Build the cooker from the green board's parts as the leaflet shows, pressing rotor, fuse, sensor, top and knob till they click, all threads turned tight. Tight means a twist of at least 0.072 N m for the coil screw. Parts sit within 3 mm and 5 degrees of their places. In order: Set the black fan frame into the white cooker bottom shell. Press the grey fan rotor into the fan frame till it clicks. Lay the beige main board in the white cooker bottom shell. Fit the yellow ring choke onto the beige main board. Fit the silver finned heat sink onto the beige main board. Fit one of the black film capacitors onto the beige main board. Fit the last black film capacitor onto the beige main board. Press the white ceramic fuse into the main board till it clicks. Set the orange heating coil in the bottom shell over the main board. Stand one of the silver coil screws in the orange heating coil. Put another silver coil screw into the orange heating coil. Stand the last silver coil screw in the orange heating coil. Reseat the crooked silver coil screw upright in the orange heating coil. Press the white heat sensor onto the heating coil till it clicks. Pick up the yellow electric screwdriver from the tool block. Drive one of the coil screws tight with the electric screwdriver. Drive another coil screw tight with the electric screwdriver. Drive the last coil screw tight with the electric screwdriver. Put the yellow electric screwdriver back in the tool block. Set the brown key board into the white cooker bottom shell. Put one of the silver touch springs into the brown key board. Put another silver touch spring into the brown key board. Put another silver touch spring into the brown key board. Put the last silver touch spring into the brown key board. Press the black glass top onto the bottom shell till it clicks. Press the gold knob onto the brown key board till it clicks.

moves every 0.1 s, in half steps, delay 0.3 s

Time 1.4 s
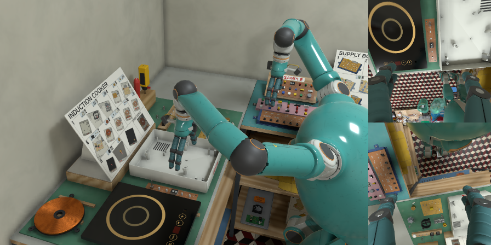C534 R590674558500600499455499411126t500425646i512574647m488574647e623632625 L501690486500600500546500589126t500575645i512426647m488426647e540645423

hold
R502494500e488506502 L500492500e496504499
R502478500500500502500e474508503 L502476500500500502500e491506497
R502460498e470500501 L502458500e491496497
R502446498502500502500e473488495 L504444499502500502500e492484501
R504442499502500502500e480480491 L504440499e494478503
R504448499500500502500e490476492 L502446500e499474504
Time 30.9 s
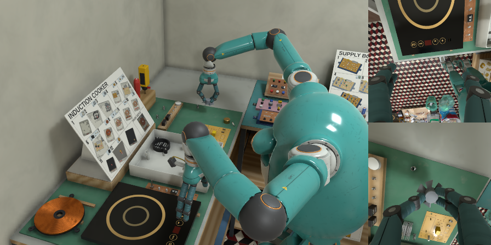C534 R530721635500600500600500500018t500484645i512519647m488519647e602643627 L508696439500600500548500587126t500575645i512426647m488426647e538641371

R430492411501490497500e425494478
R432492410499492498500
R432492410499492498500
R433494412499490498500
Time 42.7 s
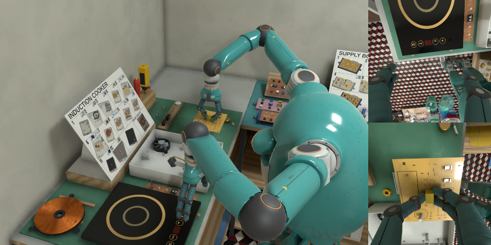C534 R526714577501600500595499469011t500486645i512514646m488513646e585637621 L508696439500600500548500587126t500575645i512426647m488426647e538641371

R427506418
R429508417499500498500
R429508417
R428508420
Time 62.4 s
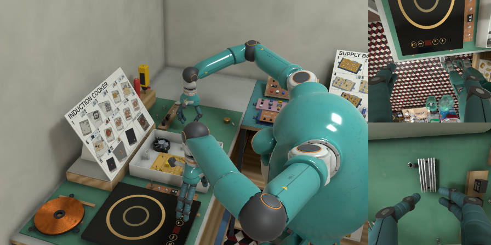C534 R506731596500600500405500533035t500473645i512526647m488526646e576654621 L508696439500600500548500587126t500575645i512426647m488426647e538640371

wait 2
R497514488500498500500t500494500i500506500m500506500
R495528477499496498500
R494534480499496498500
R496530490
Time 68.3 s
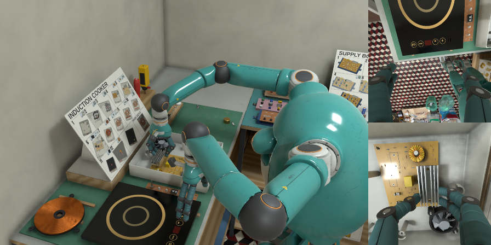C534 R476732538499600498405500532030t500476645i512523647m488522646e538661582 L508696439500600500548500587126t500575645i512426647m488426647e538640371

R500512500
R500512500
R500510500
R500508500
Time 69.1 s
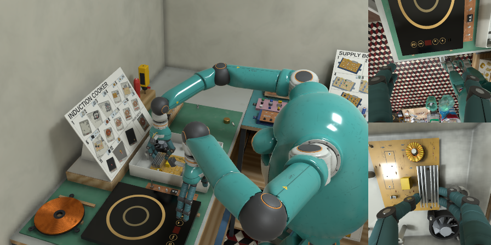C534 R476736538499600498405500532030t500476645i512522646m488522646e538664581 L508696439500600500548500587126t500575645i512426647m488426647e538640371

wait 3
Rt500525490i500480493m500481494
Rt500512496i500490497m500491497
Rt500499500i500500501m500500501
Rt500498500i500502500m500502500
Rt500498500i500503500m500503500
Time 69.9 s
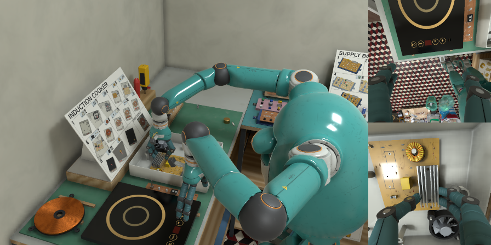C534 R476736538499600498405500532030t500475645i512523647m488523646e538663581 L508696439500600500548500587126t500575645i512426647m488426647e538640371

Rt500497500i500503500m500503500
Ri500503500m500503500
Rt500499500i500503500
Ri500503500m500502500
R500480500i500503500
R501448502i500503500
R506430510500514500500
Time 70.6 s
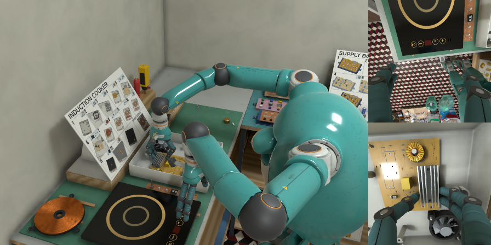C534 R476736538500600498405500531039t500471645i512527647m488527647e538664581 L508696439500600500548500587126t500575645i512426647m488426647e538640371

R518436524500536500500t500499500i500501500m500501500
R528458537499560498500
R532478544499580498500i500499500
R531494546498592497500
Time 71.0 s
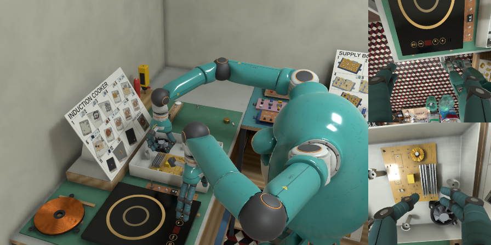C534 R477725539499600498408500538040t500471645i512529647m488528647e539659583 L508696439500600500548500587126t500575645i512426647m488426647e538640371

R531500549498596497500
R527500554500596496500
R524500558501594497500
R518502559501594497500e530486533
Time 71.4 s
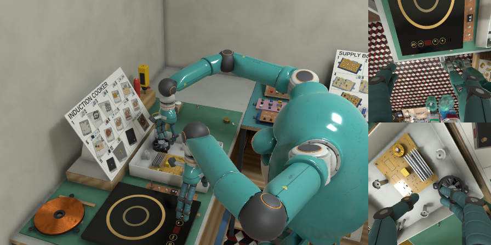C534 R484721549499600498446501584041t500470645i512529647m488529647e545654593 L508696439500600500548500587126t500575645i512426647m488426647e538640371

R510502562499596498500
R502498563499596498500
R497500566499594498500
R490500567499594498500
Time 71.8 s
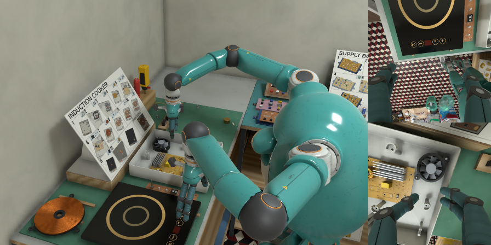C534 R488721562499600499513501599041t500470645i512529647m488529647e551652601 L508696439500600500548500587126t500575645i512426647m488426647e538640371

R485502571501594497500
R478502570501594497500
R473500574500594500500
R469502571500594500500
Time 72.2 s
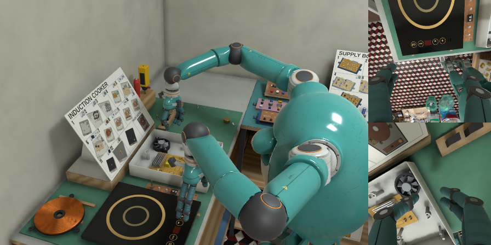C534 R487721576499600499574501567041t500470645i512529647m488529647e556651606 L508696439500600500548500587126t500575645i512426647m488426647e538640371

R469504567502594499500
R472514557502580499500
R477524550500556500500
R484530534500530500500
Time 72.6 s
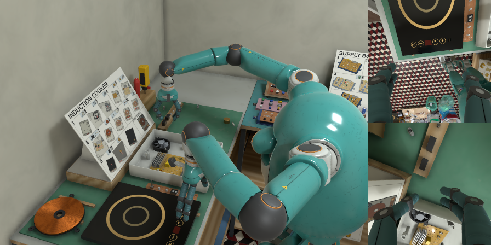C534 R481721591500600499600500503041t500470645i512529647m488529647e555653606 L508696439500600500548500587126t500575645i512426647m488426647e538640371

R493528516
R499520503503502501500
R500512500
hold
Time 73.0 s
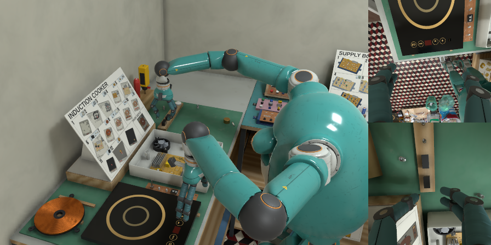C534 R477726600500600500595500468041t500470645i512529647m488529647e552657602 L508696439500600500548500587126t500575645i512426647m488426647e538640371

R500502500
hold
hold
hold
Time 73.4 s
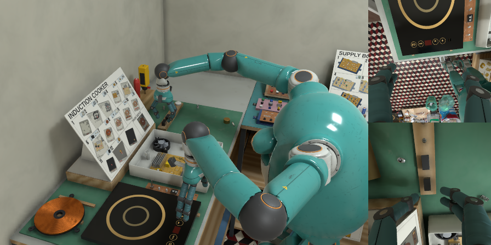C534 R477729600500600501595500467041t500470645i512529647m488529647e551658602 L508696439500600500548500587126t500575645i512426647m488426647e538640371

R500506512498498501500t500504501i500495500m500495500
R499510522
R500510523t500504500i500495500m500495500
R500508514t500503499i500497499
R500516507t500511497i500491498m500492498
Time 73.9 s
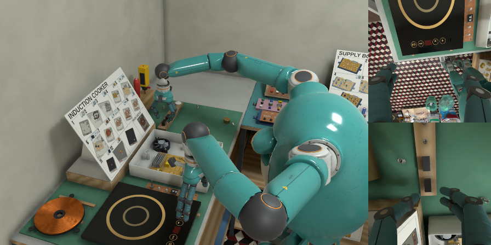C534 R477730602500600500595500468038t500472645i512527647m488527647e551658602 L508696439500600500548500587126t500575645i512426647m488426647e538640371

R500526500t500505499i500496499m500497499
R500530500t500510497i500492498m500493498
R498526501t500495501i500504501m500503501
R500514500t500495502
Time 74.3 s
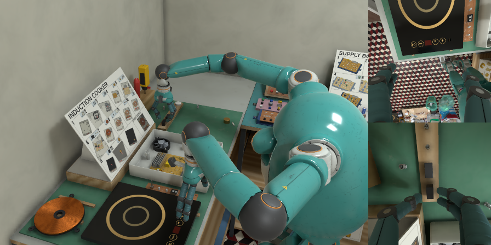C534 R477733605500600500595500468022t500480644i512519646m488520645e551661601 L508696439500600500548500587126t500575645i512426647m488426647e538640371

hold
R500500500t500497501
hold
Rt500504500i500496500m500496500
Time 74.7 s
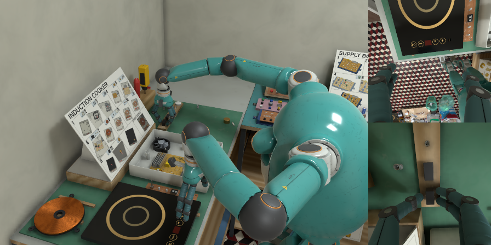C534 R477737605500600500595500468028t500477645i512522646m488522646e551663601 L508696439500600500548500587126t500575645i512426647m488426647e538640371

Rt500505500
Rt500505500i500495500m500496500
Rt500505500i500495500m500496500
Rt500505500i500495500m500496500
Rt500505500i500495500m500496500
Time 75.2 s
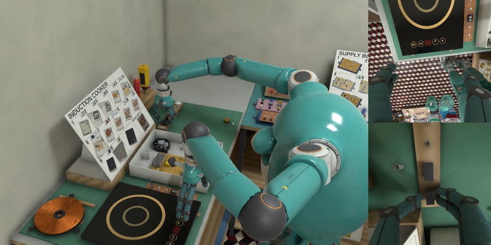C534 R477737605500600500595500468024t500479645i512520646m488520646e551663601 L508696439500600500548500587126t500575645i512426647m488426647e538640371

Rt500505500i500495500m500496500
Rt500500499i500500499m500498500
Rt500506497i500496498m500496498
Rt500512495i500491497m500492497
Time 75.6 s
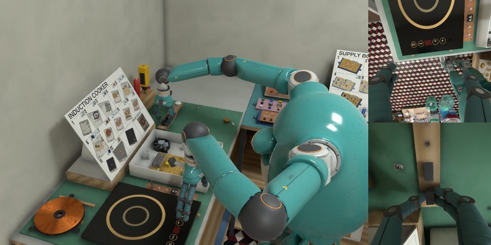C534 R477737605500600500595500468014t500484646i512515647m488516646e551663601 L508696439500600500548500587126t500575645i512426647m488426647e538640371

R500496500t500516493i500487495m500489495
R500468500m500489496
R500438500
R501414494m500489496e505448504
